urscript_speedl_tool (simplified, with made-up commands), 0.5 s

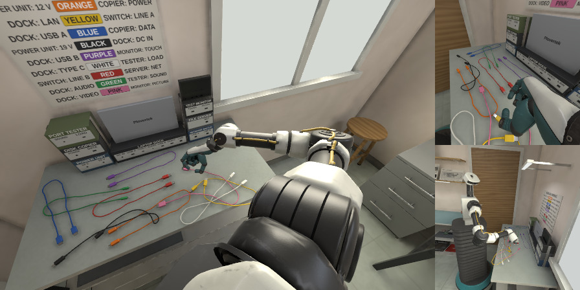R -101 587 405, -22 85 -48, -91 0 42, 12, tips 17 28 107, 18 66 107, 6 43 74, -10 40 66, -21 39 59. Base. Head -51 46. Camera 1499, 0 73 69, 100 -1 0

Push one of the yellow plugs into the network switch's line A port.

speedl(in_tool([0.002, -0.001, 0.000, 0.00, 0.00, 0.00]), a=5)
rq_move(222)
set_thumb([0.000, 0.000, 0.000])
set_index([0.000, 0.000, 0.000])
set_middle([0.000, 0.000, 0.000])
set_ring([0.000, 0.000, 0.000])
set_little([0.000, 0.000, 0.000])
set_base([-0.004, -0.087, -0.104])
set_head([0.00, 0.00])
